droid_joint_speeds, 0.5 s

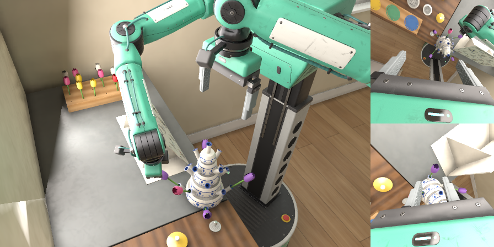R joints 82 8 -105 72 96 -95 102, 577 -31 1029, -29 -27 -92, -56 -73 39, 44. L joints 116 40 -89 100 -67 103 -117, 542 179 1419, 1 -1 -100, 0 -100 1, 110. Torso joints 832. Base. Camera 979 517 1862, -50 -52 -69, -73 68 2

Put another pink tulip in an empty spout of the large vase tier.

[0.11, 0.54, -0.12, 0.48, -0.16, 0.11, 0.19, 0.62, 0.00, 0.00, 0.00, 0.00, 0.00, 0.00, 0.00, 0.00, -0.002, 0.000, 0.000, 0.000]
